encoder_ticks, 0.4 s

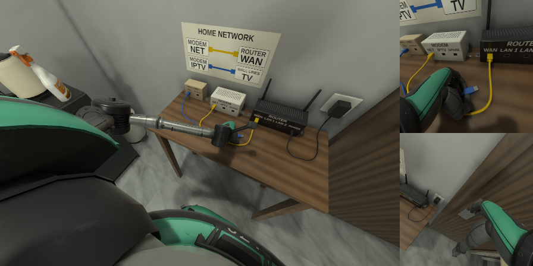R joints 103 62 -40 90 75 -113 19, 458 -381 518, 0 0 -100, 100 0 0, 96, tips 15 -12 123, 21 106 124, 4 106 125, -13 107 122, -28 104 102. L joints 56 44 -86 110 9 -66 123, 497 79 -1, 23 -39 -89, -86 -50 0, 4, tips 18 -31 106, 19 -58 108, 6 -43 73, -10 -40 64, -21 -39 58. Torso joints 275. Base. Head 29 48. Camera 108 38 520, 51 32 -80, 48 -88 -4
3215,2749,1599,3069,2905,764,2265,96,15,-12,123,21,106,124,4,106,125,-13,107,122,-28,104,102,2689,2546,1065,3299,2156,1293,3450,4,18,-31,106,19,-58,108,6,-43,73,-10,-40,64,-21,-39,58,275,0,0,2048,2375,2600

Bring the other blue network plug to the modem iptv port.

3215,2749,1599,3069,2905,764,2265,96,15,-12,123,21,106,124,4,106,125,-13,107,122,-28,104,102,2696,2549,1074,3312,2176,1275,3444,0,18,-35,105,20,-53,105,6,-43,69,-10,-40,60,-21,-39,54,275,0,0,2048,2375,2599
